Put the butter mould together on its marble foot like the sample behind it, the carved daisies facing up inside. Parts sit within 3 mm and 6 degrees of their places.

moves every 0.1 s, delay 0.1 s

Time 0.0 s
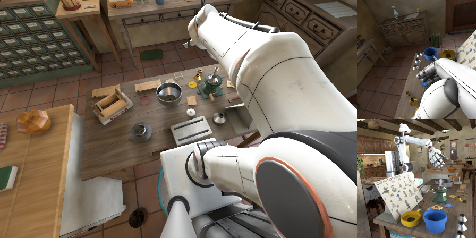C562 R531605404465568564594524526136t521485675i530648677m506649678r482650673l460647646e535535250

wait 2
Ri501500500m501500500r500485502l500497502
Ri503500500m502500500r501441491l502469509
Rm503500500r502417458l509424494
Ri502501500r503433425l510416454
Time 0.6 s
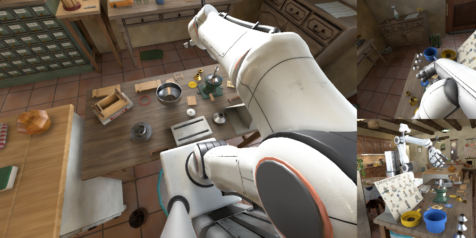C562 R531605404465568564594524526136t521485675i533648677m508649678r483585658l464605654e535535250

Rr502472437l506449436
Rr501496469l501488453
Rr501500493l500502480
Ri501499500r500500497l501502492
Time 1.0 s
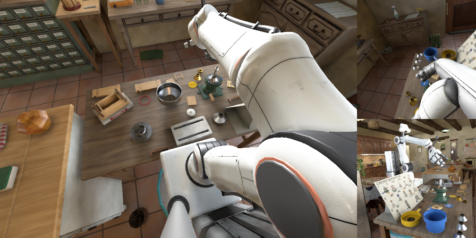C562 R531605404465568564594524526136t521484675i533648677m509649678r486557596l469555588e535535250

R494502500499497497500t500506502i501494501m500494500r500500498
R484506501497492493500t500511501i500490500m500488500
R473510502495487488500t500511501i500494499m500488500
R464514503494482484500t500511500i500496498m500488500
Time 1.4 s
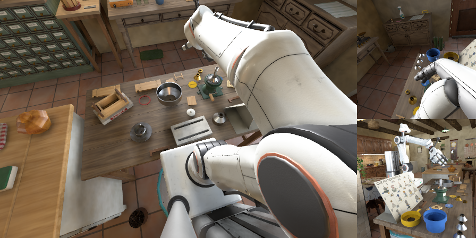C562 R524608404466575557592515535121t522495677i533635679m509638678r486557594l470556585e536534253

R457516503494479482500t500511500i500493499m500488500
R455518503494479482500t500511500i500489500m500488500
R452519503495479482500t500511500i500489500m500488500
R449520503495478483500t500511500i500489500m500495500
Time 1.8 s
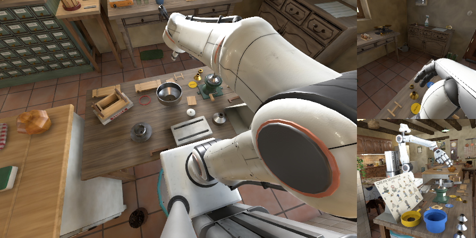C562 R502617404476590538575492566090t522510677i533623678m509621678r486557594l470556585e536532264

R447521502496478484500t500503500i500496500m500495500
R446522502497478486500t500502500i500496500m500496500
R446523501497479489500t500499500i500499500m500499500
R445523501497481492500t500509500i500495500m500497500r500501498l500500498
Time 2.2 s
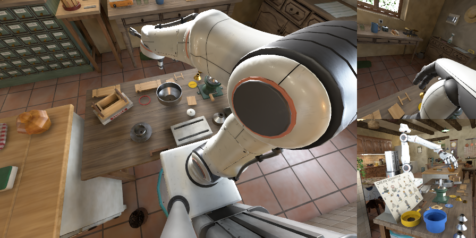C562 R481626404486595527551483585083t522514677i533618678m509618678r486557594l470556585e530532277

R446523501498483495500t500501500i500499500m500499500r500501500l501500500
R446523501498484497500t500505500i500497500m500496500r500500499l501500500
R448522501497486499500t500498500i500501500m500501500r500500501l500500501
R448522501497488500500m500501500
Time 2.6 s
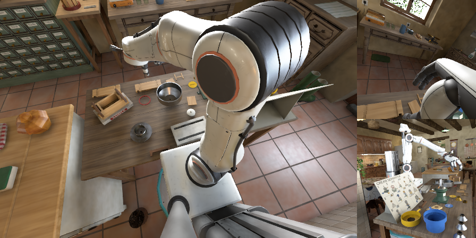C562 R457637405488597520528484595076t522518677i533615678m509615678r486557593l470556584e520534288

R448523501497489501500
R447523501497490502500
R447522502497491502500
R448521502497491502500
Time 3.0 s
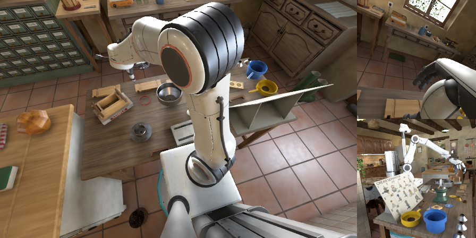C562 R434648405486598513513489599079t522516677i533617678m509617678r486557594l469556585e507539299

R446517501497490501500
R445509501498490500500
R444504501499490500500
R443503501500490499500
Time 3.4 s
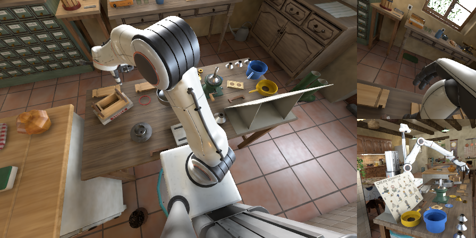C562 R409654404487599506497493600079t522516677i533617678m509617678r486557594l469556585e494547307

R444507502500490497500
R445515502499490496500
R450526502498490495500
R455535502498490495500
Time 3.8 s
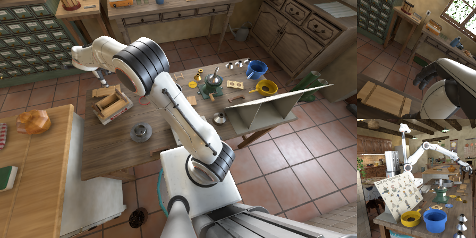C562 R385662405495600502481497598079t522516677i533617678m509617678r486557594l469556585e478563314

R465534501499492496500
R478526501500495498500
R489515501500498500500
hold
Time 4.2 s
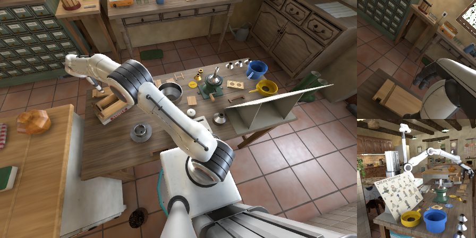C562 R374674404502600500472500596079t522516677i533617678m509617678r486557594l469556585e469577318

hold
hold
R501499501500500501500
R501499500
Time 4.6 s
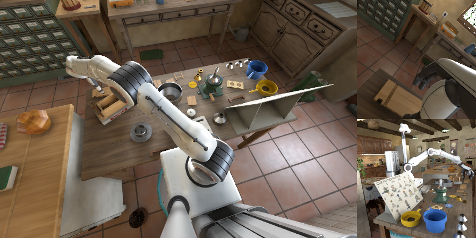C562 R374674405500600500472500596079t522516677i533617678m509617678r486557594l469556585e469577318

R502501500
R504508499
R506516499500499501500
R505519499
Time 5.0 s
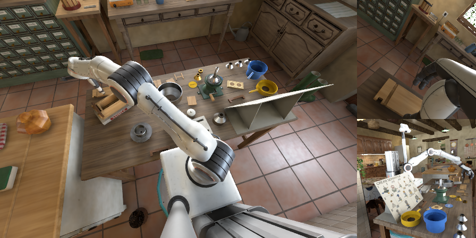C562 R375678405500600500471500596079t522516677i533617678m509617678r486557594l469556585e469577318

R503515500
R501511499
R501508499
R501507500
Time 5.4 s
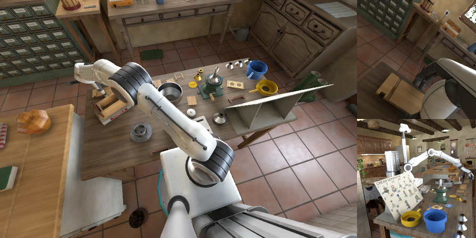C562 R375684405499600500471500596079t522516677i533617678m509617678r486557594l469556585e468579319

R501507500
hold
R502505499t500501500
hold
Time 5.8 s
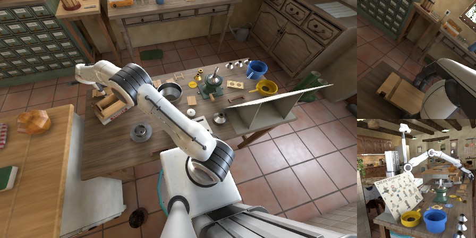C562 R375685405499600500471500596080t521515677i533617678m509617678r486557594l469556585e468580320

Rt500502500
Rt500504500i500497500m500497500
R502506499t500509500i500491500m500491500
R502507499t500512500i500488500m500488500
Ri500488500m500488500
Rt501512500i500501500m500488500
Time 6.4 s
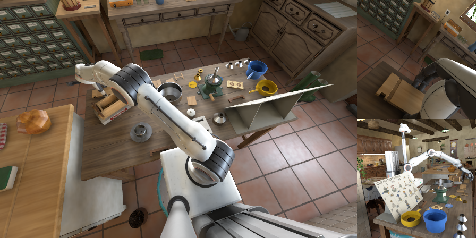C562 R375685405499600500471500596067t521517677i533606678m509606678r486557594l469556585e468580320

Rt501504500i500498500m500499500
Rt501512499i500495499m500498499r500500497l501500497
Rt502521497i499490498m500494497r500500496l501501496
Rt502522497i499491498m500493498r500500496
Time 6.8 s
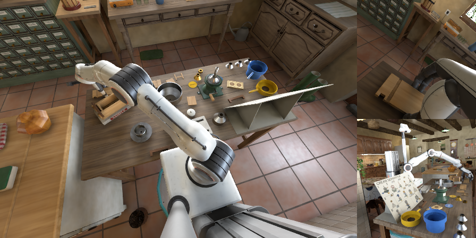C562 R375685405499600499471500596066t521518677i534605678m509605677r486557591l470556582e468580320

Rt502523497i499489498m500490498r500500496l501501496
R503505500t502523497r500500496
R502503500r500501496l501501497
R502501500r500501496l500501497
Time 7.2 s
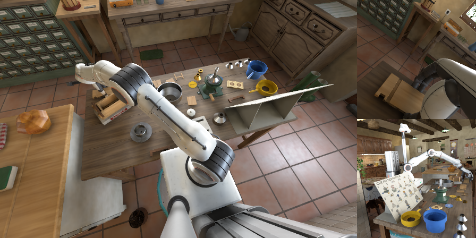C562 R375685405499600499471500596065t521518677i534604678m509604677r486557586l470557578e468580320

R502499499
R502496499r500501496l500501497
R502491499
R502480499501500501500t501523497r499501497l500501497
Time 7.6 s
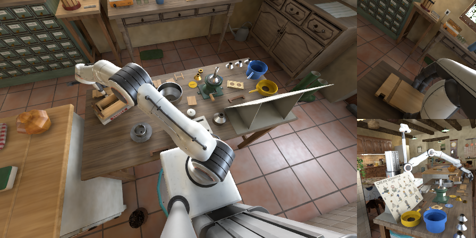C562 R375684405499600500471500596065t521519677i534604678m509605678r486559582l469559574e468579319

R502468498502500502500
R503455496503500503500r499502499
R505447494503500504500
R506443492503500505500
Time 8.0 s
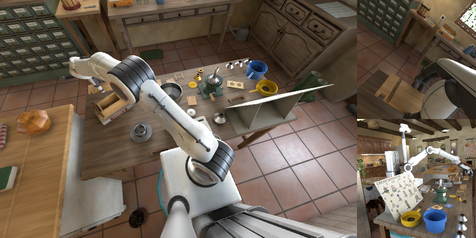C562 R376666404494600504471494596064t521519677i534604678m509605678r485560580l469559572e474568315

R507445490503501505500
R508446487504501505500
R510447484504500505500
R513452478503500505500
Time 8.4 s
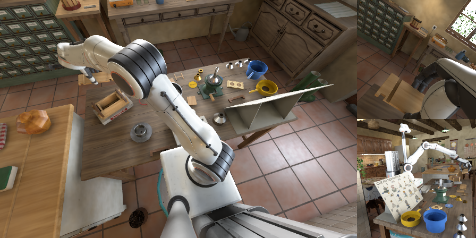C562 R379643399486598511473486595064t521519677i534604678m509605678r485560580l469559572e484554306

R517460471503500505500
R523477461502499504500
R527492454500499503500
R528500452499499502500
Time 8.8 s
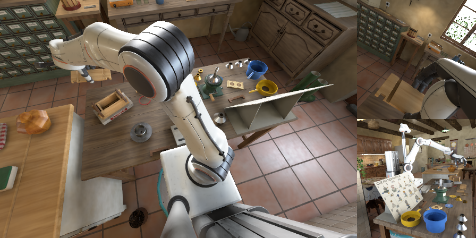C562 R387632383479597514474480594064t521519677i534604678m509605678r485560580l469559572e498541294

R526501454499499501500
R521501464499499500500
R515501475
R508501488
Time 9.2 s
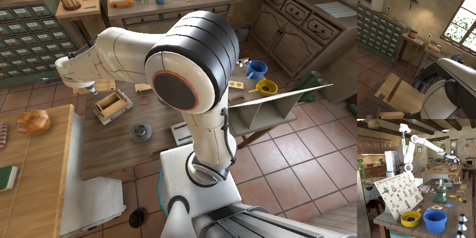C562 R396632368476596514473479594064t521519677i534604678m509605678r485560580l469559572e509535286

hold
hold
hold
hold
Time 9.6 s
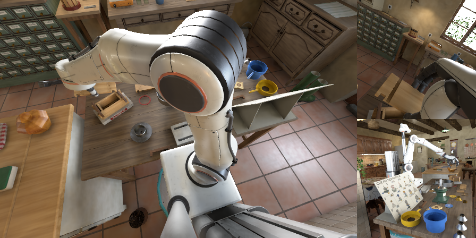C562 R396632367477596513472481594064t521519677i534604678m509605678r485560580l469559572e509535285

hold
R502498499
hold
hold
hold
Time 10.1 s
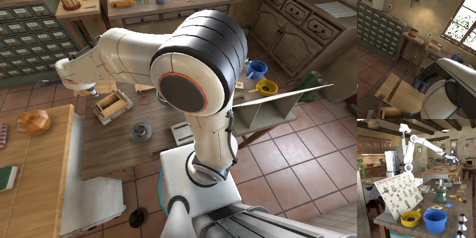C562 R397632366477597513472481594064t521519677i534604678m509605678r485560580l469559572e510535285

R501498500
B498495500
B495486500
B492477500
B488469500
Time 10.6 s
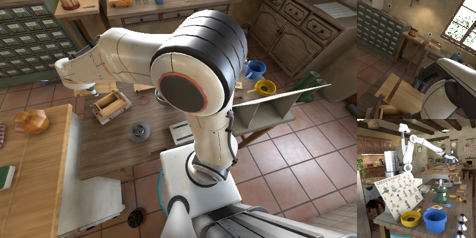C562 R397632367478597513472481594064t521519677i534604678m509605678r485560580l469559572e510535285

B485462501
B483455501
B481448500
B480444500
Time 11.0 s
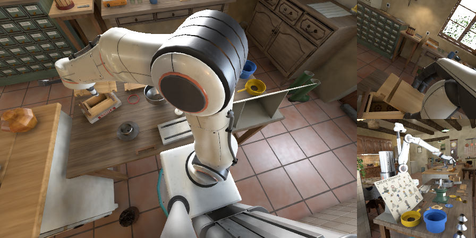C562 R397632367478597513472481594064t521519677i534604678m509605678r485560580l469559572e510535285

B478440501
B477438501
B477437500
B477437500
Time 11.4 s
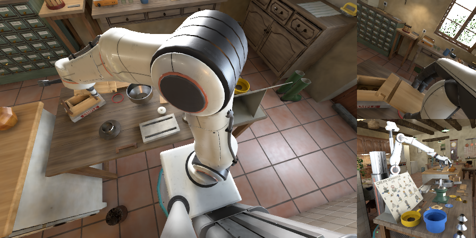C562 R397632367477597513472481594064t521519677i534604678m509605678r485560580l469559572e510535285

B477437501
B478440501
B479445501
B481449500
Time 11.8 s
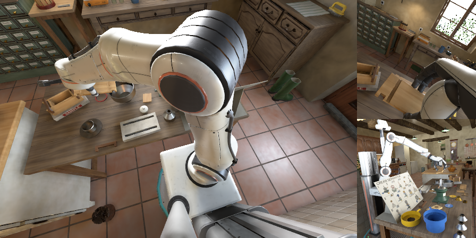C562 R396632366477597513472481594064t521519677i534604678m509605678r485560580l469559572e509535285

B483455500
B486462500
B489470501
B492478500
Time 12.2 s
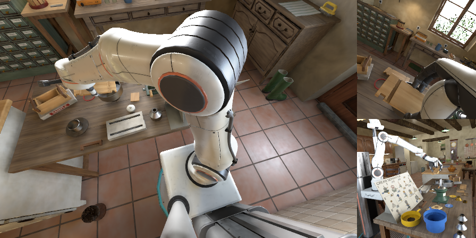C562 R396632366477596513472481594064t521519677i534604678m509605678r485560580l469559572e509535285

Rt503523497m499489497r500501499 B495486500
hold
hold
R501500498 B500500500
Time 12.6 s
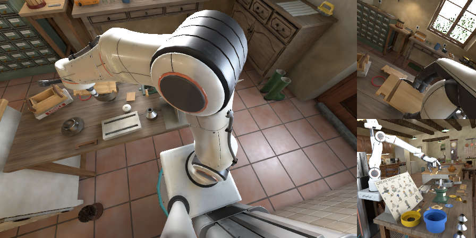C562 R397632366477596513472481594064t522519677i534604678m508604678r486561579l469559572e509535285

R509500490
R517499480
R523499466
R526500455500499501500
